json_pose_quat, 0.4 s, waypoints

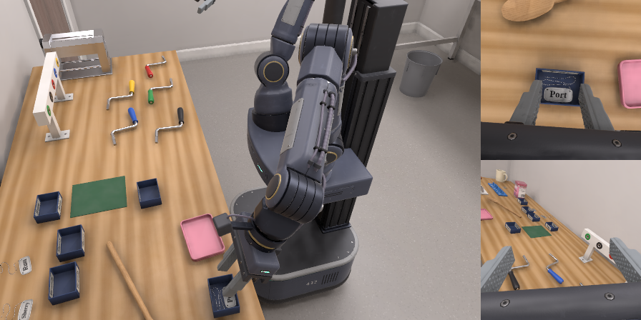R 332 -264 293, 65 75 -11, 73 -57 38, 110. L 406 545 71, 48 -3 -88, -5 -100 0, 42. Base. Camera 483 898 688, -20 -71 -67, -96 27 0
{"right": {"position": [0.332, -0.264, 0.293], "rotation": [0.153, -0.605, -0.436, -0.648], "gripper": 0.110}, "left": {"position": [0.406, 0.545, 0.071], "rotation": [0.006, 0.968, -0.026, 0.249], "gripper": 0.042}, "base": [0.000, 0.000, 0.000]}

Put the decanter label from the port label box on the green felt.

{"right": {"position": [0.331, -0.265, 0.293]}, "left": {"position": [0.407, 0.546, 0.062], "rotation": [0.005, 0.971, -0.026, 0.236]}}
